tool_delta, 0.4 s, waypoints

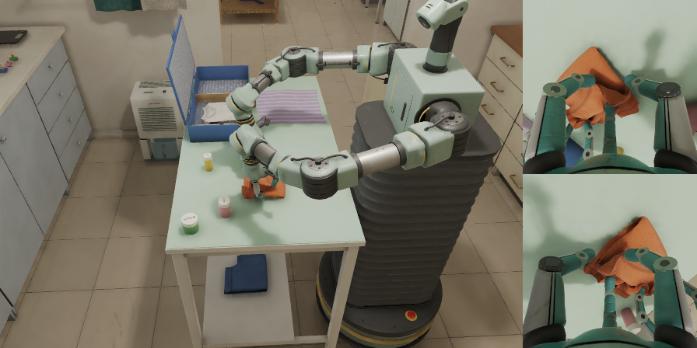R -17 964 1166, 25 96 -15, 26 -21 -94, 50, tips 0 -33 147, 28 17 146, -28 16 146. L 4 966 1029, 23 96 17, -17 21 -96, 50, tips 0 33 147, 29 -17 147, -29 -16 147. Base. Camera 1855, 0 66 75, 100 1 0

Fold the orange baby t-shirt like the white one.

R499503463501498500501t500500500i500500500m500500500 L499497462499498500501t500500500i501500500m499499500 B500500500
